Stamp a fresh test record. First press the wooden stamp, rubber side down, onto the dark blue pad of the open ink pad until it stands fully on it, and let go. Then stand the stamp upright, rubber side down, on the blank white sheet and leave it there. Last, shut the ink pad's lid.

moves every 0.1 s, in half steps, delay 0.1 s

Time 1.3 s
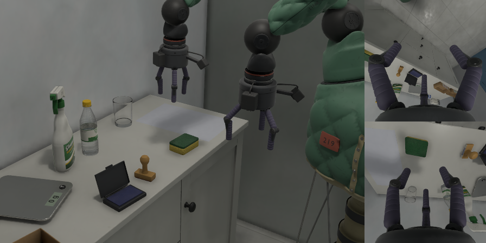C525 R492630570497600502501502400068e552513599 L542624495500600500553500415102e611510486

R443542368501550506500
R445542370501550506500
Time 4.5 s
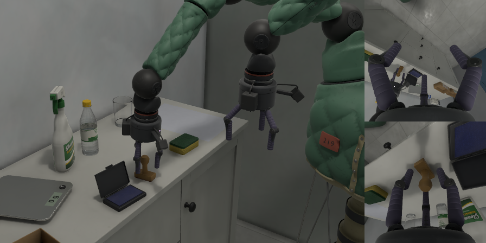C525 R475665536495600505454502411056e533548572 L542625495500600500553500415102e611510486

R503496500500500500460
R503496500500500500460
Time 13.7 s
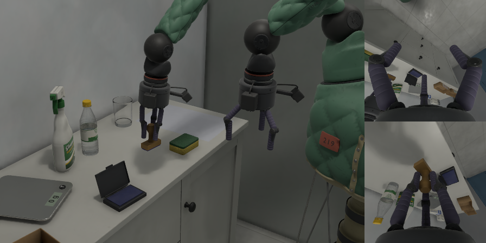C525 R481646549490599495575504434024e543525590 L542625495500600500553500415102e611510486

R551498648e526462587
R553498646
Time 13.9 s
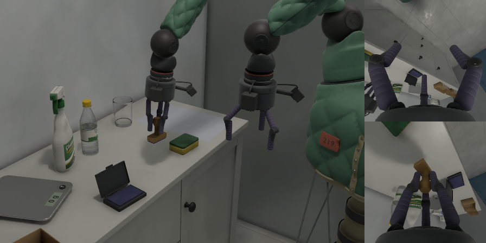C525 R485646561490599495575504434024e545522597 L542625495500600500553500415102e611510486

R553498646
R551498648
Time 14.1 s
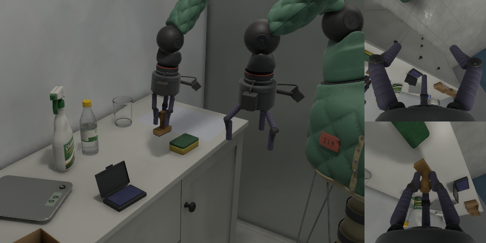C525 R488646572490599495575504434024e547519604 L542625495500600500553500415102e611510486

R551498648
R551498648
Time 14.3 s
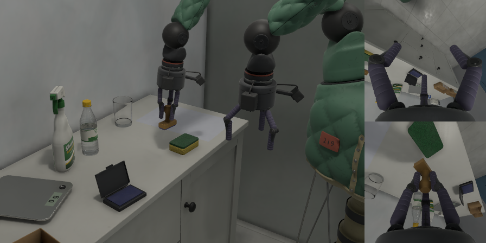C525 R492646584491599495575504434024e551517610 L542625495500600500553500415102e611510486

R551500648
R551498648
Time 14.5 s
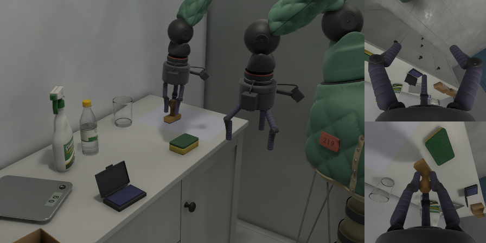C525 R496646596491599495575504434024e554516616 L542625495500600500553500415102e611510486

R550500647
R549508641
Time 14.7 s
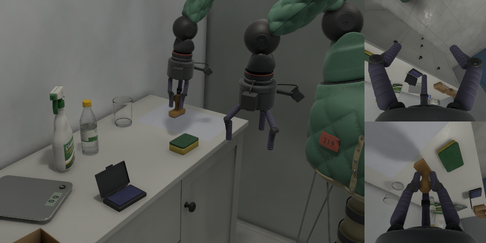C525 R499647607491599495575504434024e557515621 L542625495500600500553500415102e611510485

R545520633
R540546608
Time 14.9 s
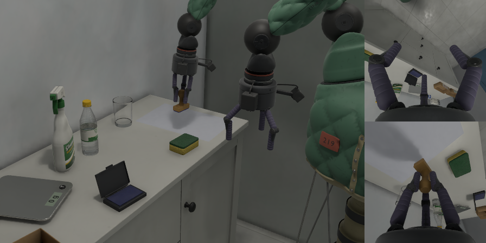C525 R503647618491599495575504434024e559515626 L542625495500600500553500415102e611510485

R531566580
R520570549
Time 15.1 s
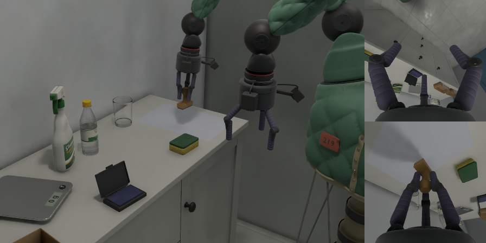C525 R506651627491599495575504434024e558518630 L542625495500600500553500415102e611510485

R511558524
R504534511
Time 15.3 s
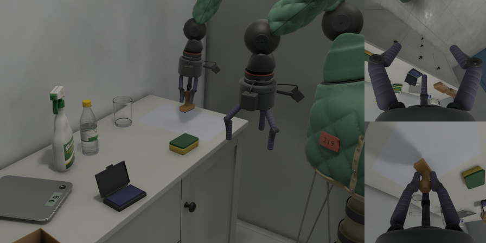C525 R507657631491599495575504434024e556521632 L542625495500600500553500415102e611510485

R503514502
hold
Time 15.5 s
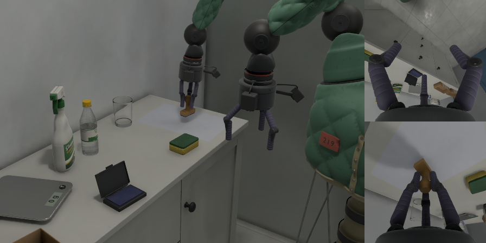C525 R507660632491599496575504434024e555523632 L542625495500600500553500415102e611510485

hold
hold
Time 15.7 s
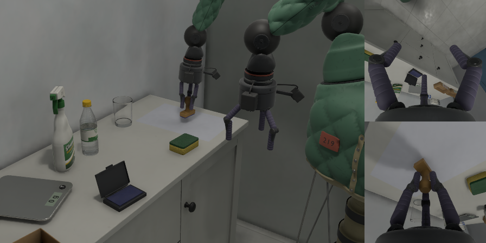C525 R507661632491599496575504434024e555523632 L542625495500600500553500415102e611510485

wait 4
R501504498
R500510497500500497500
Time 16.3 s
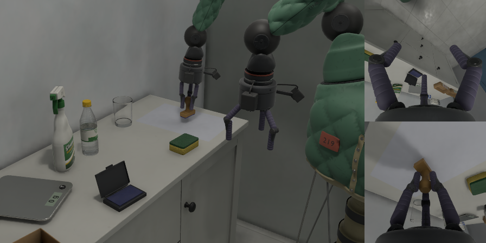C525 R507661632491599496575504434024e555523632 L542625495500600500553500415102e611510485

R501518496
R501522496501500496500
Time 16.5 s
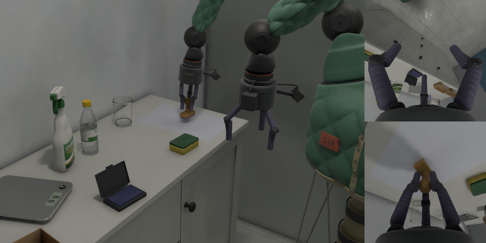C525 R507662632492600496575503434024e554525632 L542625495500600500553500415102e611510485

R501520498500500497500
R503516500500500497530
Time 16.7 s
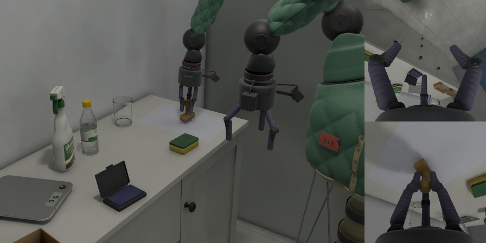C525 R507664631493600496575503434024e553526632 L542625495500600500553500415102e611510485

R503508500500500500500
hold
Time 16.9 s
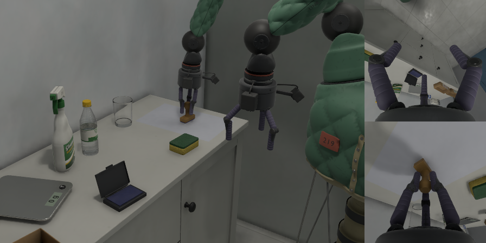C525 R507666631494600495575502434024e552527633 L542625495500600500553500415102e611510485

hold
hold
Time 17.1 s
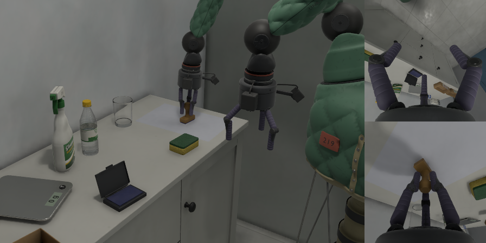C525 R507666631493600496575502434029e552527633 L542625495500600500553500415102e611510485

hold
hold
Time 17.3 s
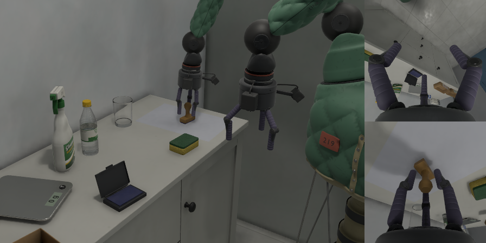C525 R507666631493600496575502434054e552527632 L542625495500600500553500415102e611510485

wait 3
R503484500
R504466501
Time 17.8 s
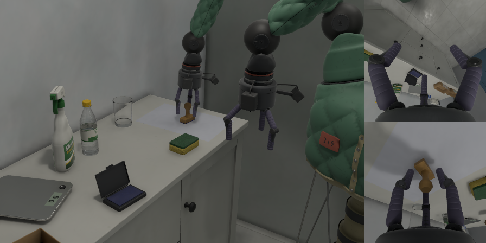C525 R507666631493600496575502434054e552527632 L542625495500600500553500415102e611510485

R506434502
R507406498500502500500
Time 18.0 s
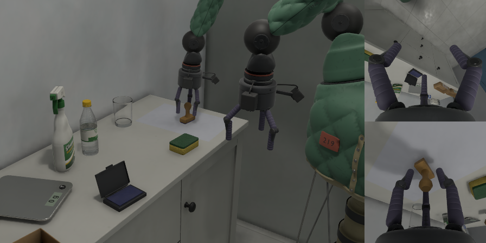C525 R507663632493600496575502434054e554525632 L542625495500600500553500415102e611510485

R502390484500506500500
R493390464499510502500
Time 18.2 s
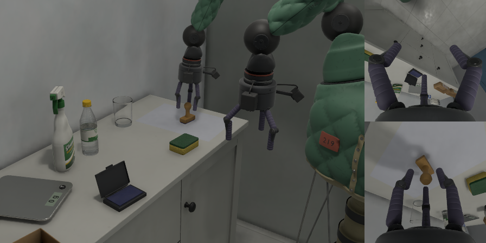C525 R507656632493600496575503434054e558519631 L542625495500600500553500415102e611510485

R478412431500518503500
R463440402501524506500
